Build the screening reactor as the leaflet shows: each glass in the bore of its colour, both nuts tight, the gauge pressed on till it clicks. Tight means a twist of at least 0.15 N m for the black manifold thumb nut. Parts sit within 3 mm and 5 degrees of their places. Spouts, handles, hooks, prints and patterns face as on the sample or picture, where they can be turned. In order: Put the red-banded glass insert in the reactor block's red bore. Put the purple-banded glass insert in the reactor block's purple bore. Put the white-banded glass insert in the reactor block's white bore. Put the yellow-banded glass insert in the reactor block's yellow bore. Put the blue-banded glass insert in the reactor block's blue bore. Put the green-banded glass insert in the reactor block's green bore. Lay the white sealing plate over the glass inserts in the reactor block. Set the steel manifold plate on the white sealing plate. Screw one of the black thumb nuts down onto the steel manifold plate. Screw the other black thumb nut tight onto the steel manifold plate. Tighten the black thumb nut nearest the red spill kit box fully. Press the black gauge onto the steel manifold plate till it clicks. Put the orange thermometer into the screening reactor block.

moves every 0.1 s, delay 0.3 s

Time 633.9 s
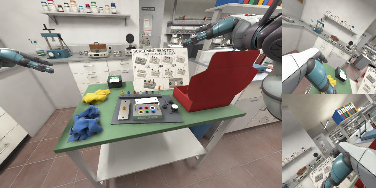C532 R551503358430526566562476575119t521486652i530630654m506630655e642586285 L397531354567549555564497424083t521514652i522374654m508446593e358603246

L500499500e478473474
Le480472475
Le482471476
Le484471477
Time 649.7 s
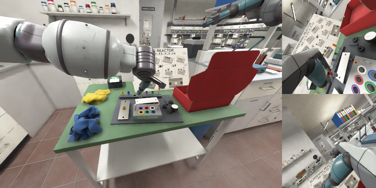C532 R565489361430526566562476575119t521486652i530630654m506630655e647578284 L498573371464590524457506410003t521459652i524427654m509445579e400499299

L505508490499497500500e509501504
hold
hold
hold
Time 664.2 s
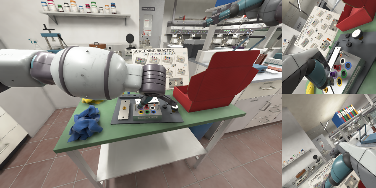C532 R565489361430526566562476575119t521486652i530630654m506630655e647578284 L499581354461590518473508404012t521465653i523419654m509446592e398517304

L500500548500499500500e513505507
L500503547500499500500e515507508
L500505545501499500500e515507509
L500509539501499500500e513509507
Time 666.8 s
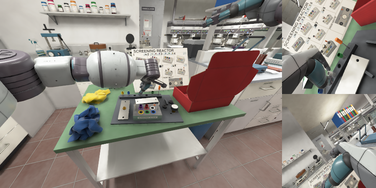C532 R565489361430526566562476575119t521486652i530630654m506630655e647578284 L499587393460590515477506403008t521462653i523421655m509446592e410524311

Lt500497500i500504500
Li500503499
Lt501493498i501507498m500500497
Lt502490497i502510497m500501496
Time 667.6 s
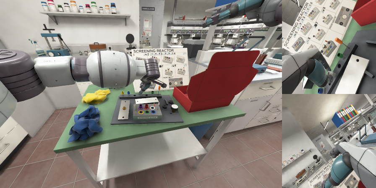C532 R565489361430526566562476575119t521486652i530630654m506630655e647578284 L499587393460590515477506403002t521459653i524426655m509446590e410524311

Lm500500496
L500495500
L500486500m500500496e502489499
L503478494
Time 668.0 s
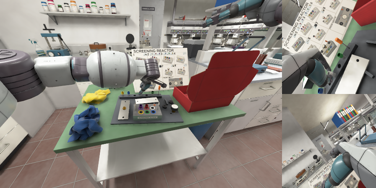C532 R565489361430526566562476575119t521486652i530630654m506630655e647578284 L499587394460590515477506403002t521459653i524427655m509446584e410524311

L507473483499501500500
L512476471t502489497m500498498
L516482461500501500500e501485497
L520488454500501500500e505484498
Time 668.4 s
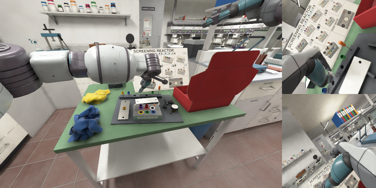C532 R565489361430526566562476575119t521486652i530630654m506630655e647578284 L500581391460590515477506403002t521459653i525427655m509446580e410521310

L521493452499501501500e505488499
L520498452499501501500e509492501
L520502454499501500500e509495502
L517505461499501500500e510498503
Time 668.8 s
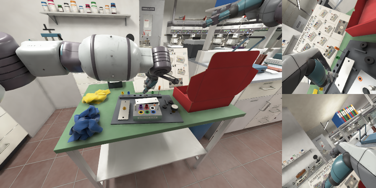C532 R565489361430526566562476575119t521486652i530630654m506630655e647578284 L507573374461590516475507403003t521459653i525427655m509444578e410514309

L512509472e510503504
L507509485e507503503
L503505495
L500501499499500500500
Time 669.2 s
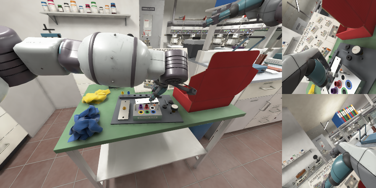C532 R565489361430526566562476575119t521486652i530630654m506630655e647578284 L515574356460590517473506404003t521459653i525427655m509444578e414512310

hold
hold
hold
hold
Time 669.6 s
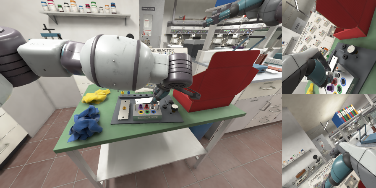C532 R565489361430526566562476575119t521486652i530630654m506630655e647578284 L516576353460590516473505404003t521459653i525427655m509444578e415513310

hold
L500501500501500499500
L500503500502500498500
L500505500502500499500
L500506500t503489497
L500506500
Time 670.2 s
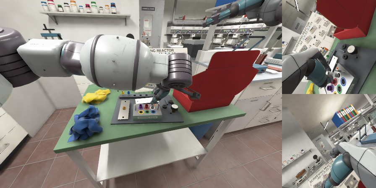C532 R565489361430526566562476575119t521486652i530630654m506630655e647578284 L516576353460590516473505404003t521459653i525427655m509444578e415513310

L500506500
L500506500
L500506500
L500506500
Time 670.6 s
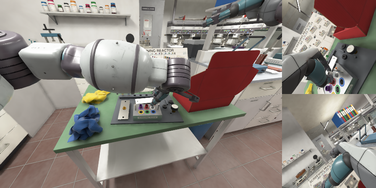C532 R565489361430526566562476575119t521486652i530630654m506630655e647578284 L516578353462591518473508404003t522459653i525427655m509444578e415514310

L500506500
L500505500
L500505500
L500506500
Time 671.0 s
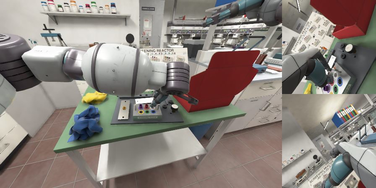C532 R565489361430526566562476575119t521486652i530630654m506630655e647578284 L516580353462591518473508404003t522459653i525427655m509444578e415516311

L500506500e499500500
L500505500t502492498i501508498
Lt501497499i500503499
Lt500501500i500499500
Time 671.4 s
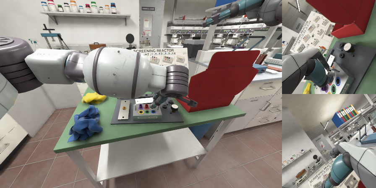C532 R565489361430526566562476575119t521486652i530630654m506630655e647578284 L516583353462591518473508404003t522459653i525427655m509444578e415518311

hold
Lt500501500
Lt500501500i500499500
Lt500503500i499498500
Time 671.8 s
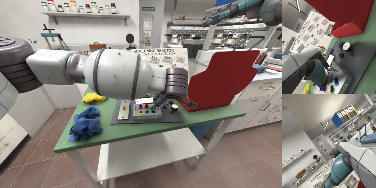C532 R565489361430526566562476575119t521486652i530630654m506630655e647578284 L516584353462591518473508404005t522460653i524426655m509444578e415518311

Li500497500
Lt500501500m500500502
Li500498500m500502508
Li499499500m500502509
Lm500501509
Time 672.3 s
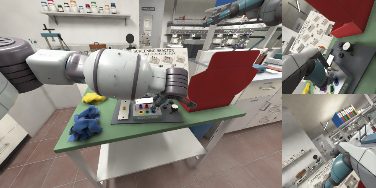C532 R565489361430526566562476575119t521486652i530630654m506630655e647578284 L516585353462591518473508404008t521462653i524424655m509444578e415518311

Lm499500506
Lm500500504
Lm500500503
L500499500t500502500i500498500
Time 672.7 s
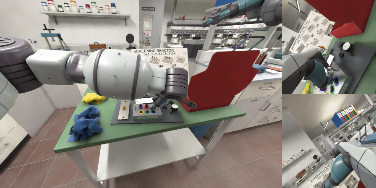C532 R565489361430526566562476575119t521486652i530630654m506630655e647578284 L516585353462591518473508404009t521463653i523421655m509446588e415518311

L498491501501501500500
L495482504501502500500
L482482514500505500500
L469488524499508500500e460495484
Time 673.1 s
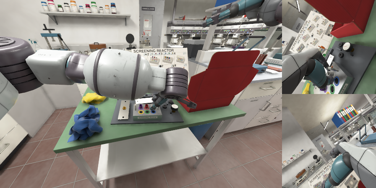C532 R565489361430526566562476575119t521486652i530630654m506630655e647578284 L516584353462590518473508404010t521464653i523420655m509446593e415518311

L459493530499511500500
L457495533500512500500
L456498534500512500500e453509477
L456500533500512500500e458509477
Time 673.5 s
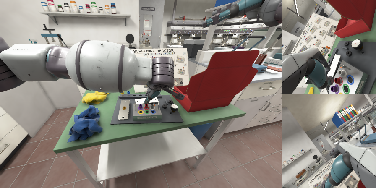C532 R565489361430526566562476575119t521486652i530630654m506630655e647578284 L506578361463590522464508407011t521465653i523419655m509446593e405515307

L456501533500511500500e462509477
L457502533500511500500e467510479
L458505533500512500500e470512480
L460507531500511500500e476510483
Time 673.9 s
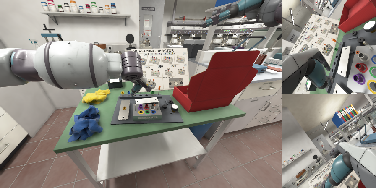C532 R565489361430526566562476575119t521486652i530630654m506630655e647578284 L488577376467590528448507415011t521465653i523419655m509446593e386518298

L469509523500508500500
L480510515500506500500
L490507508
hold
